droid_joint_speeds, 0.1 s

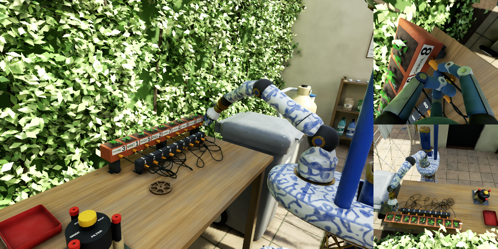R joints 8 57 -24 65 -118 -33 -61, 778 -208 108, 65 0 -76, -76 -1 -65, 20, tips 0 29 102, 8 9 144, -9 9 144. Torso joints 485. Base. Camera -42 1042 602, 58 -75 -32, -78 -62 4

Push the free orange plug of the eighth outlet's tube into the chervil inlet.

[-0.02, 0.10, -0.08, -0.21, -0.06, -0.09, 0.17, 0.96, 0.000, 0.000, 0.000, 0.000, 0.000, 0.000, 0.000, 0.000, 0.000, 0.000, 0.000, 0.000, 0.00]
